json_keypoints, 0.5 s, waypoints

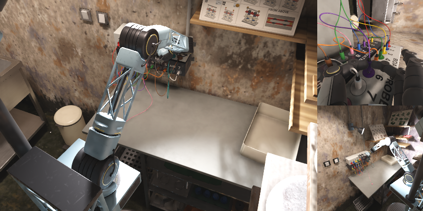R 820 256 350, 3 87 -49, -8 49 87, 4, tips 0 -17 157, 30 95 177, 0 11 159, -30 98 175. Base. Camera -249 -486 1239, 59 37 -72, 52 -85 -2
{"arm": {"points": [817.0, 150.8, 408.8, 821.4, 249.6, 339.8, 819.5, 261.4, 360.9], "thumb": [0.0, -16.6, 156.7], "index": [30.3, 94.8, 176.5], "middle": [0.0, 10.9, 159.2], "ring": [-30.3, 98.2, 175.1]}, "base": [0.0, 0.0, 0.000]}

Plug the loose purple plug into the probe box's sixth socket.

{"arm": {"points": [819.9, 147.4, 411.2, 829.8, 247.2, 344.5, 828.2, 256.9, 361.9], "thumb": [0.0, 1.0, 146.4], "index": [30.3, 94.7, 176.6], "middle": [0.0, -17.3, 139.1], "ring": [-30.3, 95.8, 176.3]}}
